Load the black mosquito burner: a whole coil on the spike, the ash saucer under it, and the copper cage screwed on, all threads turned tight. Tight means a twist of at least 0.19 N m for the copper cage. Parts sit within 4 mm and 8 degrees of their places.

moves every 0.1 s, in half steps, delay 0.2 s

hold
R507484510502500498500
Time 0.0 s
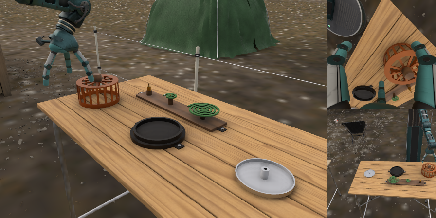C524 R417572480500600500568500573148t500416653i573542653m427542653e393489443

R520462527504500498500
R520462529504500498500
R509480515
hold
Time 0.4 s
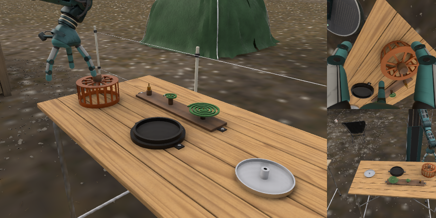C524 R420567484501600502568498573148t500416653i573542653m427542653e394485445

hold
hold
B502500497
B506500490
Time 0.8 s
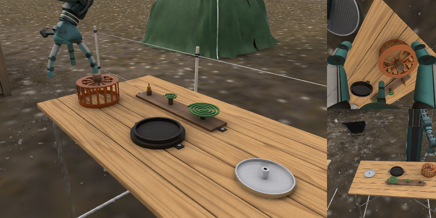C524 R420566484501600502568498573148t500416653i573542653m427542653e395483447

R502500500 B511500480
B517500470
R506502500 B522499461
B527499452
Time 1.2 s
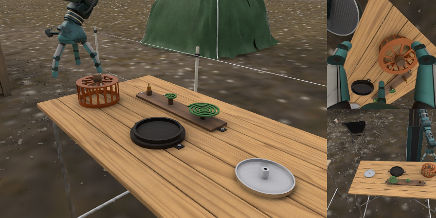C524 R426565483502600502571497570148t500416653i573542653m427542653e399483447

B531498445
R502500498 B536498439
B539498433
R502502498 B542497429
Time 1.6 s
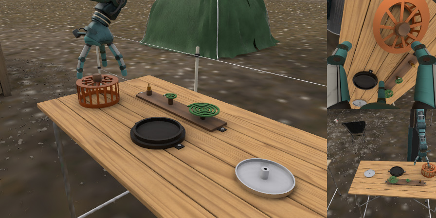C524 R452565476502600502581497559148t500416653i573542653m427542653e417483445

B544497423
B545497422
B546496421
B546496420
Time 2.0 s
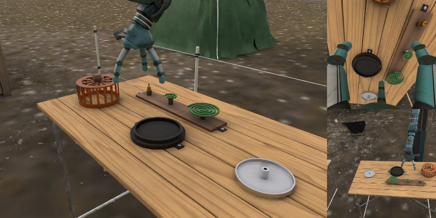C524 R491566458502600501593498537148t500416653i573542653m427542653e452483435

B546496422
B544497425
B542497428
B540497432
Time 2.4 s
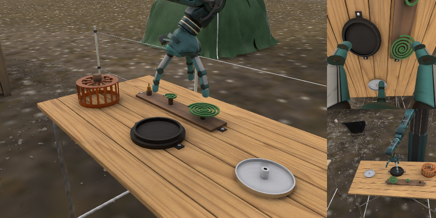C524 R523566431502600501599498513148t500416653i573542653m427542653e479483418

B537497437
B532498445
B528498453
R498498502 B523498461
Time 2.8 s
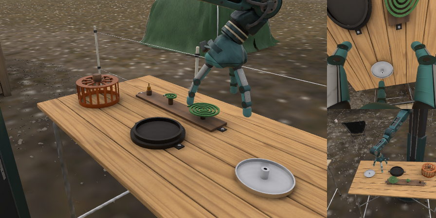C524 R541566407502600501600498495148t500416653i573542653m427542653e494483404

B518499469
B513499479
R498498504 B508499487
hold
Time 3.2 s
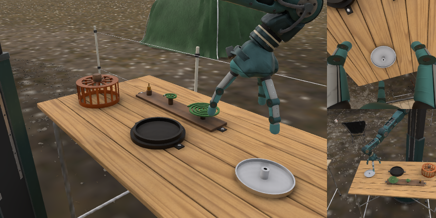C524 R551566390502600500599498484148t500416653i573542653m427542653e505482391

hold
hold
hold
hold
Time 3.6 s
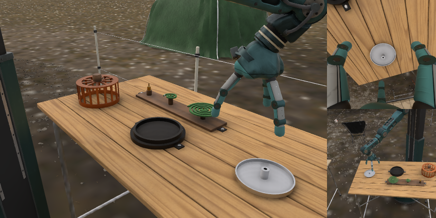C524 R552565389503600500599498483148t500416653i573542653m427542653e507482389

hold
hold
hold
hold
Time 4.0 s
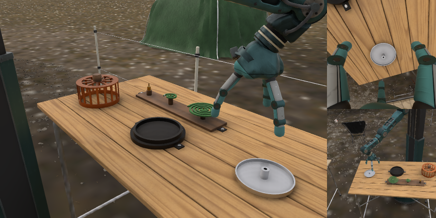C524 R552566388502600500598498483148t500416653i573542653m427542653e507482389

R500500500500484500500t500504500i496498500m504498500
R500500500498466498500t500510500i492495500m508495500
R500500500498446498500t500512500i490494500m510494500
R500504498496430500500t500510500i491495500m509495500
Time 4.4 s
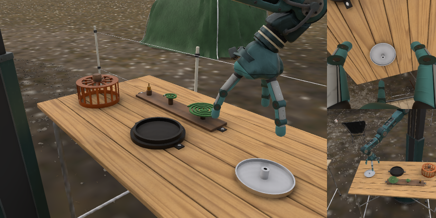C524 R552565388503600500600497491147t500418653i570541653m430541653e507481389

R504504494496416502500t500507500i491495500m509495500
R506506492498406502500t500505500i491495500m509495500
R509510487498402504500t500505500i491495500m509495500
R511516483498400504500t500506500i491495500m509495500
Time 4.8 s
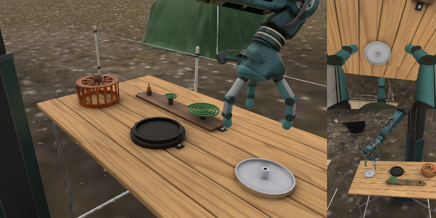C524 R552566387503600500589497545120t500431653i559534653m441534653e504486394

R513520479498400502500t500507500i490494500m510494500
R513524477498400502500t500508500i490494500m510494500
R513528477498398500500t500508500i490494500m510494500
R513534477500398500500t500508500i490494500m510494500
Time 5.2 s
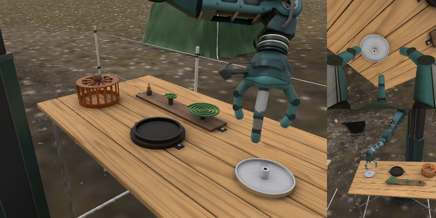C524 R555570383500600500534500594098t500439653i548527653m452527653e498495397

R513536479500404500500t500508500i490494500m510494500
R513538483500408498500t500508500i489494500m511494500
R509542487500416498500t500510500i489494500m511494500
R504542492502424498500t500512500i495497500m505497500
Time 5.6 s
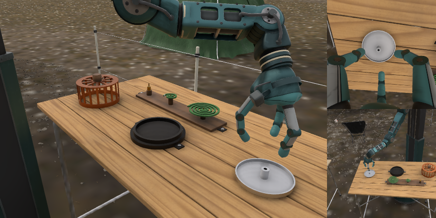C524 R558577379499600500461500592073t500448653i536521653m464521653e488505395

R502540496502436498500t500512500i495497500m505497500
R502536498502446498500t500513500
R500532498500460498500t500504499i493496498m507496498
R500524500500470498500t500511496i484491493m516491493
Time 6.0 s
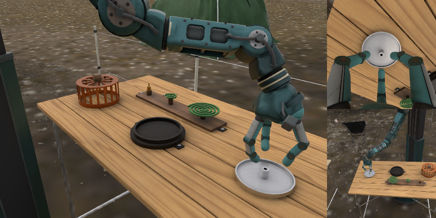C524 R559586377499600500419500559052t500462653i528516653m472516653e482510391

R498516500500482500500t500503499i498499499m502499499
R500506500502492500500t500502501i505503502m495503502
R500502500
hold
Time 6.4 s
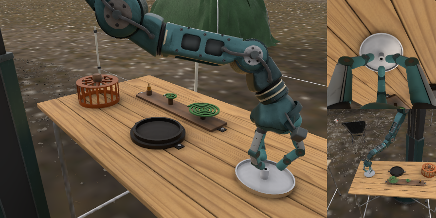C524 R559590377500600499409500542032t500471651i519511650m481511650e481511390

hold
hold
R500508502t500506500i494497500m506497500
R502516504t500512500i489494500m511494500
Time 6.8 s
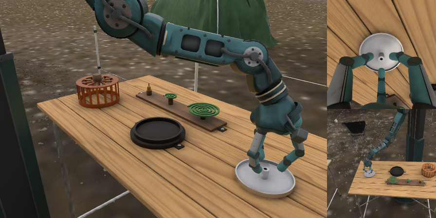C524 R559590377500600500409500542044t500470653i526515653m474515653e481511389

R502522502t500513500i489494500m511494500
R502524502t500513500i489493500m511493500
R500520500t500504498i494497497m506497497
R500512500t500502499i498499499m502499499
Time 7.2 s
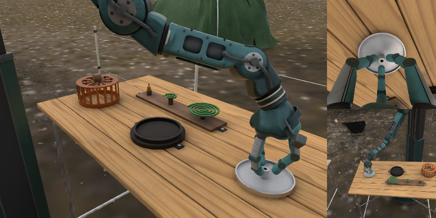C524 R559594377500600500409500542022t500481653i517510653m483510653e483509389

R498508500t500503499i496498498m503498498
Rt500509497i491495496m509495496
Rt500511496i487493494m513493494
hold
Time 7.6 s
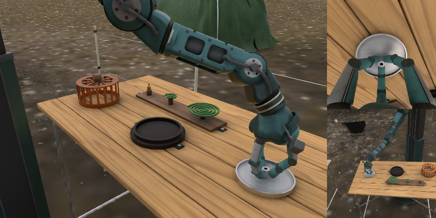C524 R559596377500600500409500541013t500486652i513507652m487507652e486507389

hold
Rt500510495i488493494m512493494
Ri489493494m511493494
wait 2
R492486505t500511494i487492493m512492493
R481468515t500513494i486491492m514491492
R464456532t500510495i489493494m511493494
R447450545t500512494i487492493m513492493
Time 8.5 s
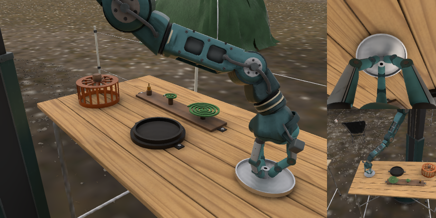C524 R559595378500600500409500542012t500486652i513507652m488507652e483509389

R426454560t500513494i485491492m514491492
R411460575t500514493i485490491m515490491
R401476584i485490491m515490491
R397492586i485490491m515490491
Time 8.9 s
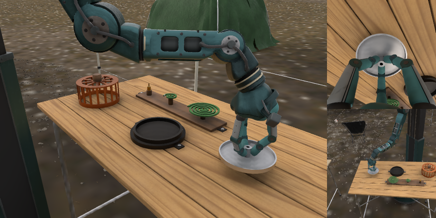C524 R545584389500600500409500542012t500486652i512507652m488507652e460522395

R394500588
R396502588i485490491m515490491
R399504586500502500500i485490491m514490491
R401504584i485490491m514490491
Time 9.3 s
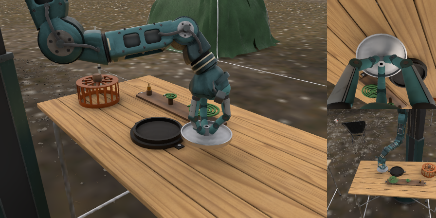C524 R525582405500600500409500542012t500486652i512507652m488507652e445525397

R413512575i485490491m514490491
R428522562i485490491m514490491
R451526543i485490491m514490491
R470526526i485490491m514490491
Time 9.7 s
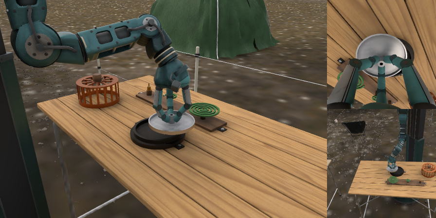C524 R504583423501600499409501542012t500486652i512507652m488507652e433527394

R487518513i486490491m514490491
R496510504i486490491m514490492
Ri486489491m514490492
R500500500i486489491m514489491
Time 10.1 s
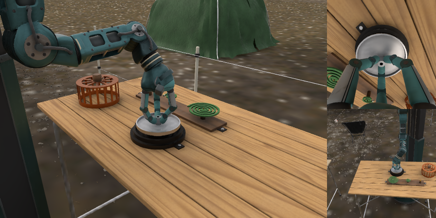C524 R496588429501600499409501542012t500486652i512507652m488507652e431527393

Ri486489491m514489491
Ri486489491m514489491
Ri486489491m514489491
R500504500i486489491m514489491
R500508500i486489491m514489491
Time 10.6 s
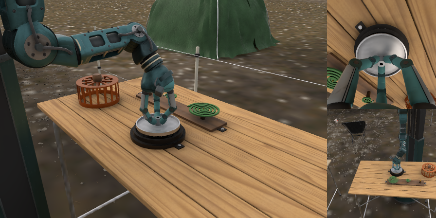C524 R496589429500600500409500542012t500486652i512507652m488507652e431527393

R500510500i486489491m514489491
R500510500i486489491m514489491
R500510500i486489491m514489491
R498512500i486489491m513489491
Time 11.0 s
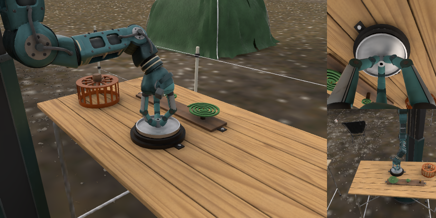C524 R496591429500600500409500542012t500486652i512507652m488507652e431527393

R498510500i486489491m513489491
R500508500i486489491m513489491
Ri486489491m513489491
Ri486489491m513489491
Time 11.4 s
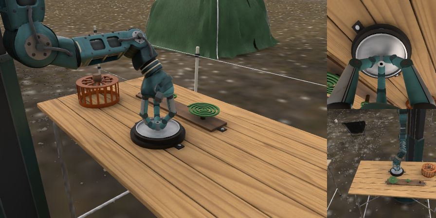C524 R496593429500600500409500542012t500486652i512507652m488507652e431527393

Ri487489491m513488491
Ri487488491m513488491
Rt500508496i492493496m507493496
Rt500501500i499499500m501499500
R500498498t500499500i501500500m499500500
Rt500498500i501501500m499501500
R500494500t500498499i502501499m499501499
R500482500t500498499i502501499m498501499
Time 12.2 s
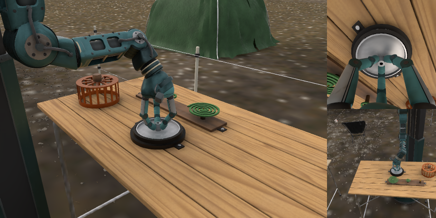C524 R496593429500600500409500542015t500484653i514508653m487508653e431527393

R500472500t500493500i506504500m493504500
R500466500t500489500i510506500m489506500
R497468510500496502500
R494478530500490502500
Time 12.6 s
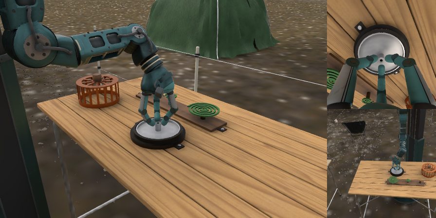C524 R496589429500600500409500542024t500479652i517510652m483510652e431527393

R494484560500482500500
R490486590500470500500
R485486613500462500500
R482484629500458500500
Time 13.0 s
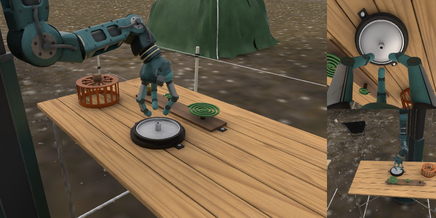C524 R495583441500600500404500529041t500472652i525514652m475514652e435526397

R481482639500454500500
R483482641502452502500
R481482641502452502500
R482482637502454500500
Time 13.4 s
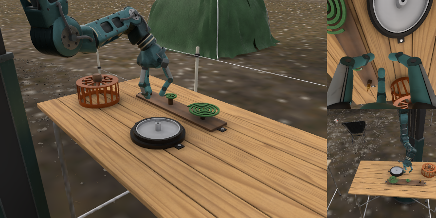C524 R491580467500600499400500500041t500472652i525514652m475514652e440525408

R484488627502458500500
R487502609502464500500
R489514583502472500500
R493522552502482500500
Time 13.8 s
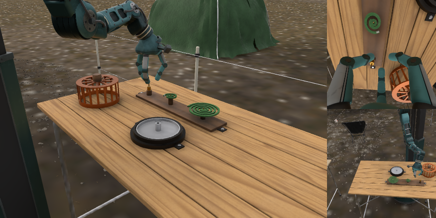C524 R487577496500600499406500467041t500472652i525514652m475514652e446518427

R498522526502490500500
R502514508
R500506500
hold
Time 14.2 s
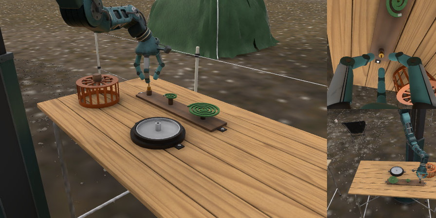C524 R486582506500600499411500455041t500472652i525514652m475514652e448513437

hold
hold
R502512498t500504500i496498500m503498500
R502526498t500510500i491495500m508495500
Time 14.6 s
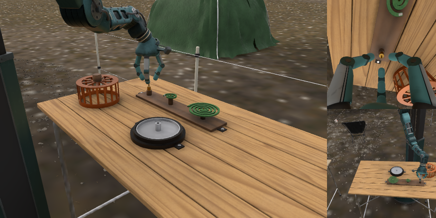C524 R486582506500600500410500456041t500472652i525514652m475514652e448513437

R500534500t500511500i490494500m509495500
R500534500t500512500i490494500m510494500
R500528500t500505500m507496500
R500518500t500504499i495497498m505497498
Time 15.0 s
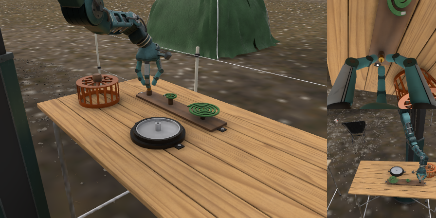C524 R486588506500600500410500456023t500481652i517510652m482510652e448512439

R500508500t500502500i498499500m501499500
R500502500t500502499i497498499m503499499
Rt500507497i490495496m510494496
Rt500512494i483490490m517490490
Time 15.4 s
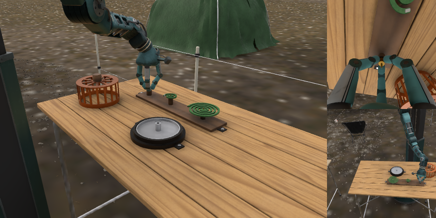C524 R486591506500600500410500456013t500486652i513507652m487508652e449511440

Rt500514493i482490488m518489489
hold
hold
R500488500
R500474500
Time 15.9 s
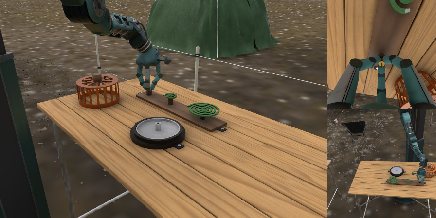C524 R486591506500600500410500456009t500488652i511506652m488507652e449511440

R500460500
R500454496
R503464480500506502500
R507480454500512502500
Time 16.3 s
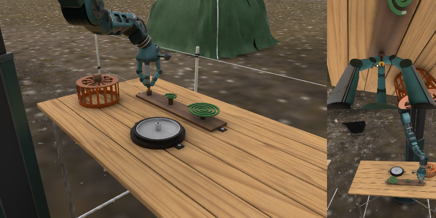C524 R486586506500600500410500456009t500488652i511506652m488507652e448512438

R511488423500520500500
R515490395500526500500
R516490373500532500500
R516490363500534500500
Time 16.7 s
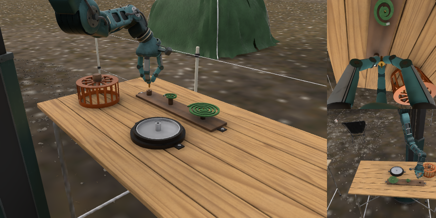C524 R488580494500600500406500466009t500488652i511506652m488507652e445520424

R519490361498536500500
R521490361498536500500
R521490361498536500500
R518494367498536500500
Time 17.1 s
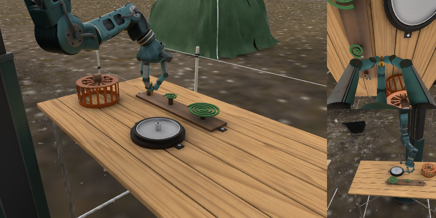C524 R491578468500600501401500488009t500488652i511506652m488507652e441525408

R515504383498532500500
R514514405498524500500
R510522434498516500500
R506524462498510498500
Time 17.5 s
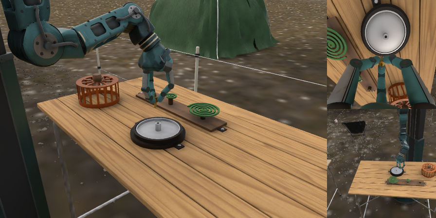C524 R495577439499600501401499514009t500488652i511506652m488507652e432527394

R503516484
R502508496
hold
R500500500
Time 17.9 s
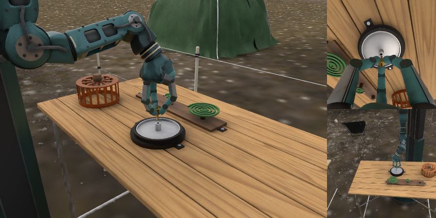C524 R496581429500600500403500523009t500488652i511506652m488507652e428526391

hold
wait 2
R500504500
R500510500
R500512500
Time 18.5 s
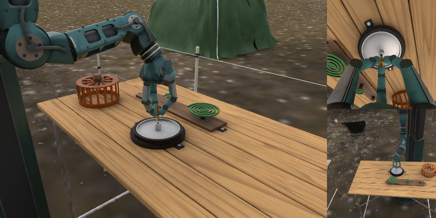C524 R496582429500600500403500522009t500488652i511506652m488507652e429526391

R500512500t500512493i482491489m518490488
R500510500i482491489
R500510500i482491489
R500512500i482491489m518490489
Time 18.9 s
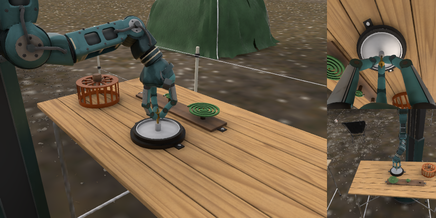C524 R496585429500600500403500522009t500488651i511506652m488507652e429526391

R500512500i482491489m518490489
R500510500i482491489m518490489
R500510500i482491489m518490489
R500512500i482491489m518490489
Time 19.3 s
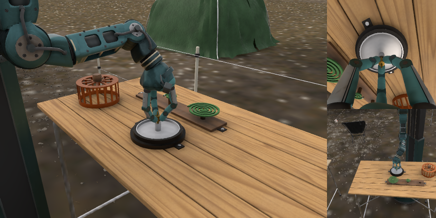C524 R496587429500600500403500522009t500488651i511506652m488507652e429526391

Ri482491489m518490489
R500502500i482491489m518490489
Rt500512494i482491489m518491489
Ri482492489
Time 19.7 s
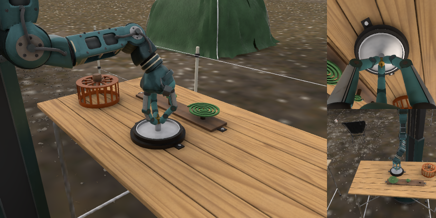C524 R496589429500600500403500522009t500488651i511506652m488507652e429526391

Rt500510495i485493491m515492491
R500500500t500504498i493497497m507496497
R500498500t500499500i501500500m499500500
Rt500499500
R500498500t500498500i501501500m499501500
R500488500t500498500i501501500m499501500
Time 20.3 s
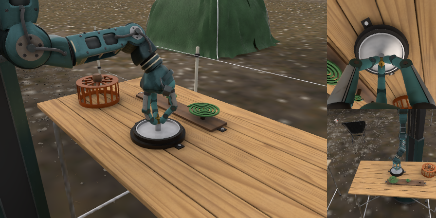C524 R496589429500600500403500522011t500487652i512507652m487507652e429526391

R500476500t500496500i504502500m496502500
R500466500t500490500i510506500m491505500
R500460500t500485500i514508500m487508500
R510462507t500481500i516509500m484509500
